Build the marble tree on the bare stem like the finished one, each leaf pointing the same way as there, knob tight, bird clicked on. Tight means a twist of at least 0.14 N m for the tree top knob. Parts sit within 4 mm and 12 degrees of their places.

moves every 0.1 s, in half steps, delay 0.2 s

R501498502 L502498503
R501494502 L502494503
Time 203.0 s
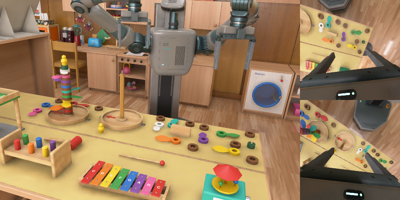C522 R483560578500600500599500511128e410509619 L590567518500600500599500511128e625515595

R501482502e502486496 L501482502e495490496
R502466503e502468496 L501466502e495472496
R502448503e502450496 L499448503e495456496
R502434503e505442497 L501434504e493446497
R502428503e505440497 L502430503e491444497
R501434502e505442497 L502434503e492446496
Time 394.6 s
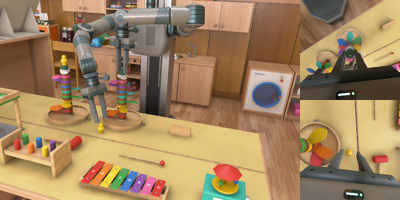C522 R447642534522597487450500413054e411550621 L469590569500600500570500429034e553517569

L498498501500650500500
L498498501500652500500e495520496
L499498503500652500500
L498498504500652500500
L498498504500652500500e498520497
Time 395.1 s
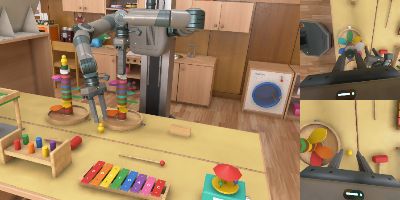C522 R447642534522597487450500413054e411550621 L469590569500600500473500404034e554521568

L498498504500652500500
L498498504500652500500
L499498503499650498500e496516498
L499498503499650498500
L499498503499650498500
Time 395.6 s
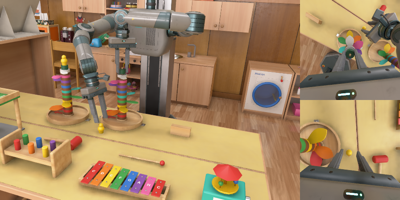C522 R447642534522597487450500413054e411550621 L469590569500600500401500487034e554526567

L499498503501652497500e496516498
L499498503501652497500
L499498503499652498500
L499498503499638498500e494512499
L499498503499616498500
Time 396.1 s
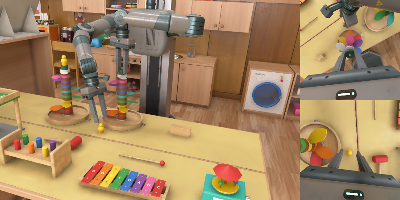C522 R447642534522597487450500413054e411550621 L469590569500600500431500573034e554528567

L499498503499580498500
L499498503500546500500
hold
hold
hold
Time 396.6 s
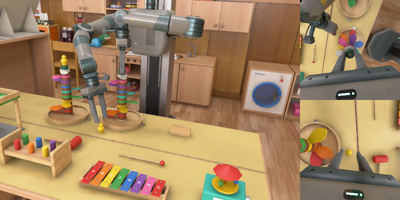C522 R447642534522597487450500413054e411550621 L469590569500600500489500599034e553530566

hold
L499498503500478500510
L499498503500450500500
L501498502500414500500e498490501
L501498502498386501500
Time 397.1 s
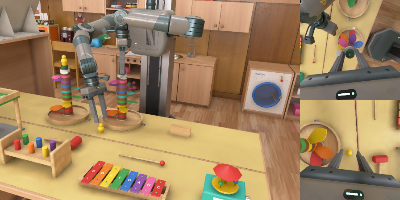C522 R447642534522597487450500413054e411550621 L469590569500600500485500599044e553530566

L501496502497368499500
L499498503500358500500
L499498503500356500500e498490501
L499498503500354500500
L499498503500354500500
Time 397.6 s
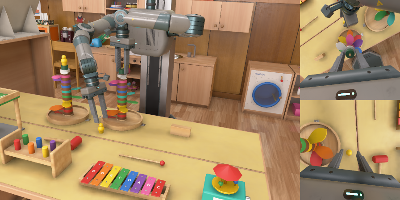C522 R447642534522597487450500413054e411550621 L469590569500600500417500556044e553528567

L499498503500354500500e497486502
L499498503500354500500
L498496501500354500500
L499498503500354500500
L499498503500354500500e497484502
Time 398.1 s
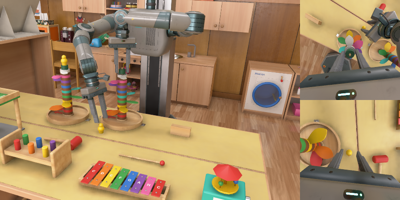C522 R447642534522597487450500413054e411551621 L469590569500600500409500459044e554525567

L499498503499354498500
L499496503499354498500
L501498502500354500500
L500498500498358501500e498482504
L501498502498378501500
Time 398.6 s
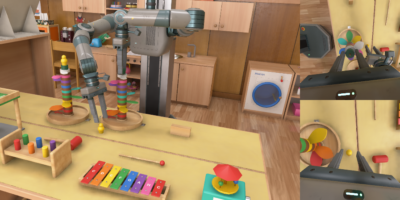C522 R447642534522597487450500413054e411550621 L469590569500600500487500401044e553521568

L499498503500402500500
L499498503500438500500
L499498503500468500460
L499498503500490500460
L499498503500504500460
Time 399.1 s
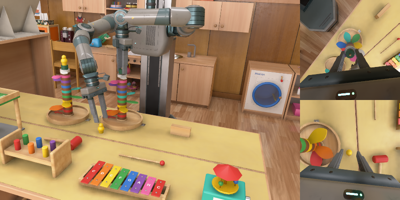C522 R447642534522597487450500413054e411550621 L469590569500600500555500417044e554518568

L499498503500526500490
L499498503500550500490
L499498503500588500490
L499498503500620500500e498516497
L499498503500642500500
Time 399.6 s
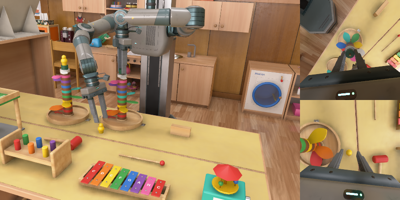C522 R447642534522597487450500413054e411550621 L469590569500600500543500410035e554519568

L499498503500650500500
L499498503500652500500e495522496
L499498503500650500500
L499498503500650500500
L499498503499646498500e496516498
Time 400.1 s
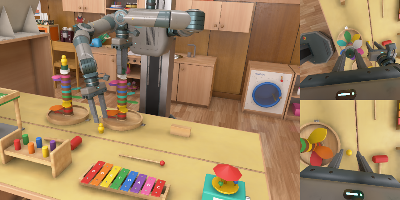C522 R447642534522597487450500413054e411550621 L469590569500600500449500414035e554522567

L499498503499626498500
L499498503499598498500
L499498503500574500500
L499498503500562500500
L499498503500558500500
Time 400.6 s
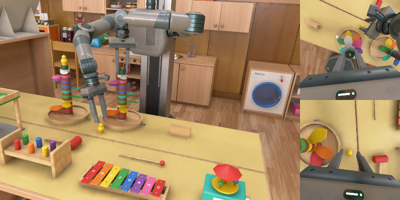C522 R447642534522597487450500413054e411550621 L469590569500600500401500484035e554525567

L499498503499556498500
L499498503499542498500e497502499
hold
hold
hold
